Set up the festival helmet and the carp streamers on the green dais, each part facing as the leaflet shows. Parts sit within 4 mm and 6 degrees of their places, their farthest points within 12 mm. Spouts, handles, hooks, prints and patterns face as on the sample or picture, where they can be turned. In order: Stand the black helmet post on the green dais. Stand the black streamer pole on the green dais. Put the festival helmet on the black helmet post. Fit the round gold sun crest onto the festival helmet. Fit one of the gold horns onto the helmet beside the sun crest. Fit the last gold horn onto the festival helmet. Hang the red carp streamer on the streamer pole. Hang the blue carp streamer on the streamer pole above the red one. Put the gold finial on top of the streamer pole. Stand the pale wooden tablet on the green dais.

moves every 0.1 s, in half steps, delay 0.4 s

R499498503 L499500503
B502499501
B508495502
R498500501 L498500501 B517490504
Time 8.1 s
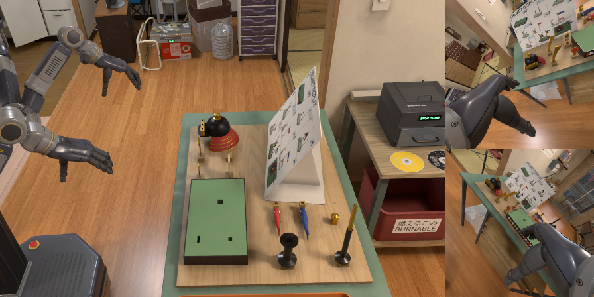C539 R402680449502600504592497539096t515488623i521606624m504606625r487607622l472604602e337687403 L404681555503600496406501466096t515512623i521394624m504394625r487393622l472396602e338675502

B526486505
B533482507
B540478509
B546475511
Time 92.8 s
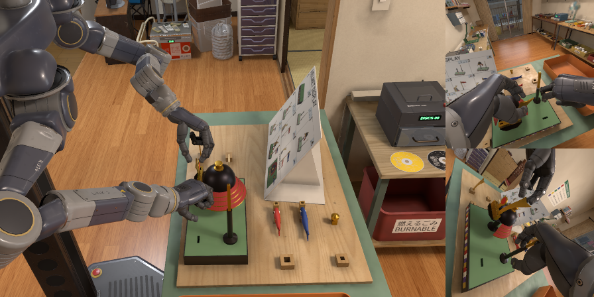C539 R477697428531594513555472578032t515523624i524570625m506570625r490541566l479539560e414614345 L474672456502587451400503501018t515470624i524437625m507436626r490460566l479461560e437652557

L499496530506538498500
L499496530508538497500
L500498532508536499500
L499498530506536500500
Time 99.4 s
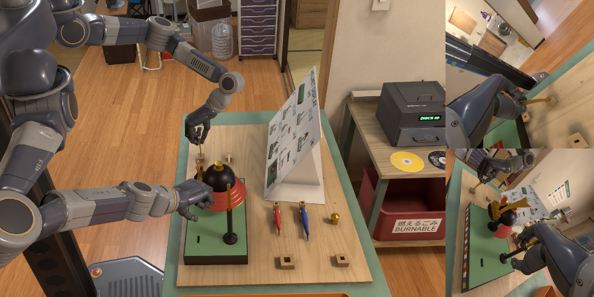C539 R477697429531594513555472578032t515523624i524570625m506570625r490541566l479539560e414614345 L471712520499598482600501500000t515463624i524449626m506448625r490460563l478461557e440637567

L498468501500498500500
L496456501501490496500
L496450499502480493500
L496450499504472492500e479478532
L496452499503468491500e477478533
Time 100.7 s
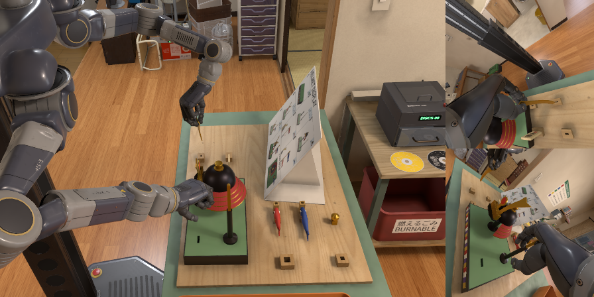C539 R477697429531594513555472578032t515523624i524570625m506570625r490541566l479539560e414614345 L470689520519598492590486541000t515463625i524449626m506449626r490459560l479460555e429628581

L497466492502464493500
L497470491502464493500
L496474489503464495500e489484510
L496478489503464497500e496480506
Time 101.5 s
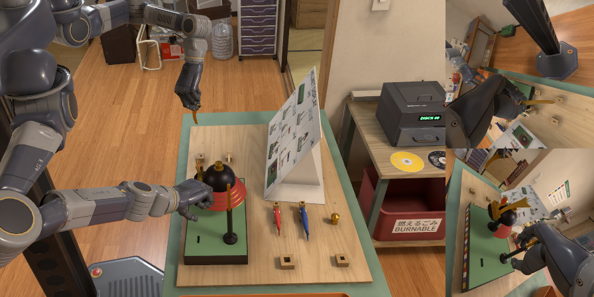C539 R477697429531594513555472578032t515523624i524570625m506570625r490541566l479539560e414614345 L470674518529595510554475581000t515463625i524449626m506449626r490459560l479460555e421621588

L497488484501464497500
L497490484500464500500
L496490482500464500500e509478497
L499488484501464497500
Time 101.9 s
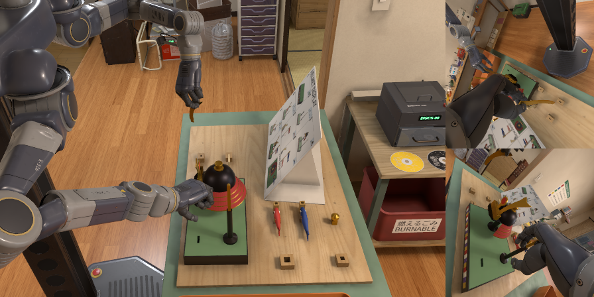C539 R477697429531594513555472578032t515523624i524570625m506570625r490541566l479539560e414614345 L470671515527594519530473591000t515463625i524449626m506449626r490459560l479460555e421619588

L499488484501464497500
L499488484502464499500
L497488484502464499500
L499490484499464498500
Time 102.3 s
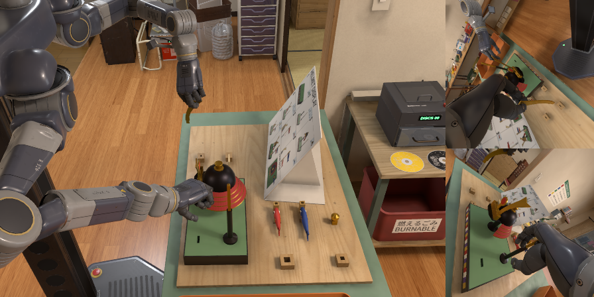C539 R477697429531594512555472578032t515523624i524570625m506570625r490541566l479539560e414614345 L470668511521594527503472596000t515463625i524449626m506449626r490459560l479460555e423614588

L499492484499464496500
L500492481499464496500e523480482
L499494479499464496500e525482481
L501496478498464494500e525488481
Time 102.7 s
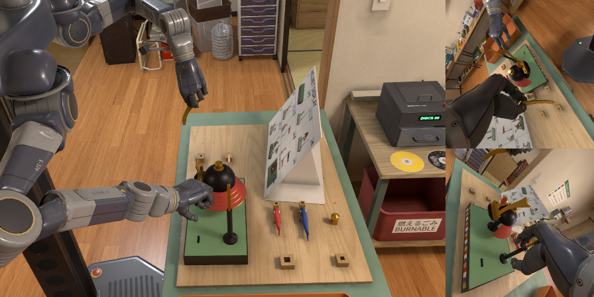C539 R477697429531594513555472578032t515523624i524570625m506570625r490541566l479539560e414614345 L470666508514594533477471593000t515463625i524449626m506449626r490459560l479460555e426611585

L501496478496464493500e524488477
L503496478496464493500
L503498478496464493500
L502500476495464491500
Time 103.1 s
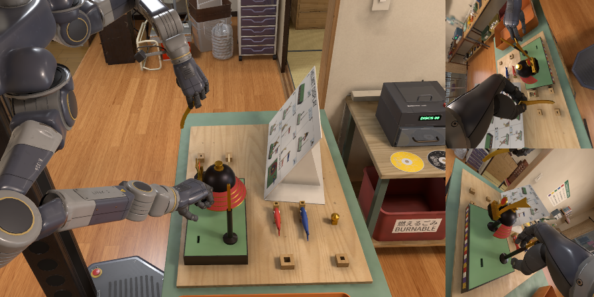C539 R477697429531594513555472578032t515523624i524570625m506570625r490541566l479539560e414615345 L470665504507594535452473583000t515463625i524449626m506449626r490459560l479460555e432607582

L502502474492466490500
L502502474492466490500
L502502476495464491500
L504502475495464491500
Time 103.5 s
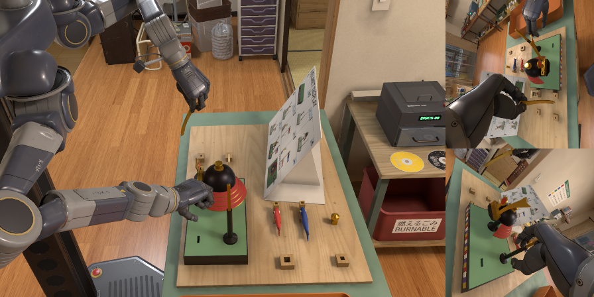C539 R477697429531594513555472578032t515523624i524570625m506570625r490541566l479539560e414614345 L471664498503594533430479568000t515463625i524449626m506449626r490459560l479460555e438606576

L504502475494466489500e532498458
L502502476494466489500
L502500476494466489500
L502502476495466491500
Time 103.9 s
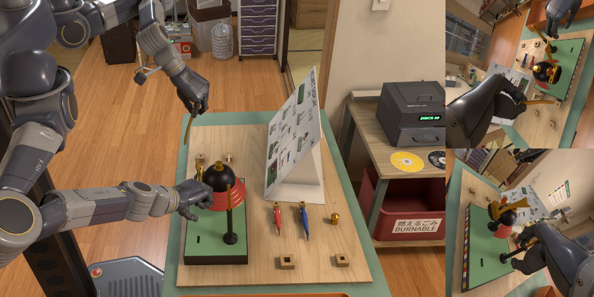C539 R477697429531594512555472578032t515523624i524570625m506570625r490541566l479539560e414614345 L472665493501596529413487547000t515463625i524449626m506449626r490459560l479460555e445607568

L502508476495466491500
L503514478495468491500
L501522485496480493500
L498526494497490497500e506512485
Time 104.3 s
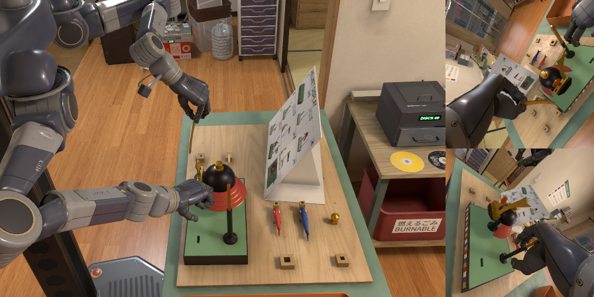C539 R477697429531594513555472578032t515523624i524570625m506570625r490541566l479539560e414614345 L474666487502597525403496524000t515463625i524449626m506449626r490459560l479460555e452608558

L496518501
L497506503500500500500
hold
hold
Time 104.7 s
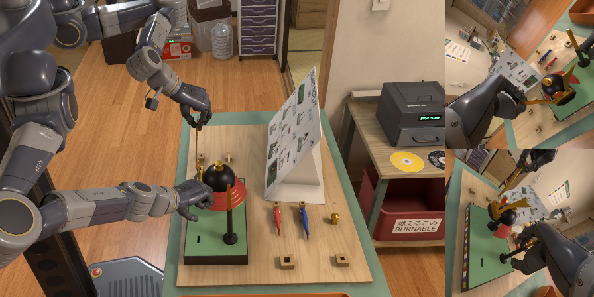C539 R477697428531594513555472578032t515523624i524570625m506570625r490541566l479539560e414614345 L475670482502597522400501505000t515463625i524449626m506449626r490459560l479460555e455612550

L498502501501498497500
L499504503500496494500
L499506503499496492500
L499506503502496493500
